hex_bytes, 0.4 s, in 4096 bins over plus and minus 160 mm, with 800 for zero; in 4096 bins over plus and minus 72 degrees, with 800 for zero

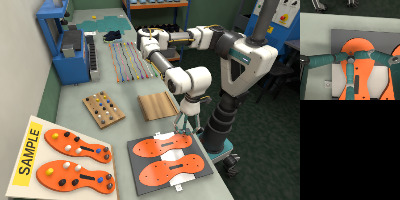R 168 628 476, 0 100 -1, -19 0 -98, 13, tips 0 -11 199, 12 7 200, -11 7 200. Base. Camera 1529, 1 67 74, 100 -2 0

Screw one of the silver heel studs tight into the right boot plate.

8037F785C800800800FF6800800800800800800800800800800800800
